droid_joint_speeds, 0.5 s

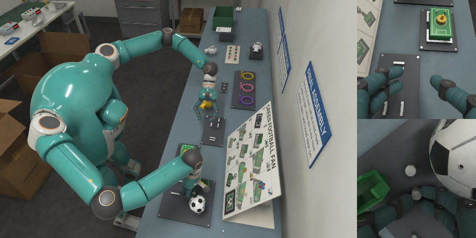R joints 75 48 -64 85 -103 87 -9, 520 -180 21, -1 0 -100, -50 -87 0, 9, tips 0 -13 143, 12 13 145, -12 12 145. L joints 83 67 -77 88 -56 58 -153, 518 168 108, 1 -58 -82, -100 -1 0, 37, tips 0 28 145, 12 -26 147, -12 -27 147. Torso joints 471. Base. Camera 618 -634 936, -20 67 -72, 97 23 -6

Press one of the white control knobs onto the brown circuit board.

[0.00, 0.00, 0.00, 0.00, 0.00, 0.00, 0.00, 0.92, 0.000, 0.000, 0.003, 0.000, -0.004, 0.002, 0.000, -0.005, 0.001, 0.00, 0.00, 0.00, 0.00, 0.00, 0.00, 0.00, 0.71, 0.000, 0.000, 0.000, 0.000, 0.000, 0.000, 0.000, 0.000, 0.000, 0.000, 0.000, 0.000, 0.000]
